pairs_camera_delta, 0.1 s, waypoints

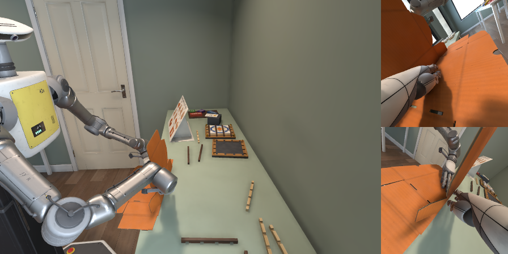R -118 360 980, 2 93 36, -10 -36 93, 41, tips 30 104 101, 27 161 96, 5 163 114, -19 156 105. L -226 326 1235, 14 97 20, -49 -11 87, 36, tips 32 -108 96, 29 -155 104, 5 -165 111, -18 -153 109. Base. Camera 1524, -2 -92 -39

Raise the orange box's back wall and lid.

R: position x=-18 y=+4 z=+1 rotation rx=-6.2 ry=-0.1 rz=-0.8 grip=-2 thumb thumb_x=+0 thumb_y=+1 thumb_z=+0 index index_x=+6 index_y=-2 index_z=+2 middle middle_x=+0 middle_y=+0 middle_z=-1 ring ring_x=-1 ring_y=+1 ring_z=+0 | L: position x=+0 y=+7 z=+5 rotation rx=+2.4 ry=-1.2 rz=+1.2 grip=+21 thumb thumb_x=-6 thumb_y=+24 thumb_z=+22 index index_x=+0 index_y=+0 index_z=+0 middle middle_x=+0 middle_y=+6 middle_z=+5 ring ring_x=-1 ring_y=+0 ring_z=+1 | base forward=+0 left=-1 turn_left=+0.0
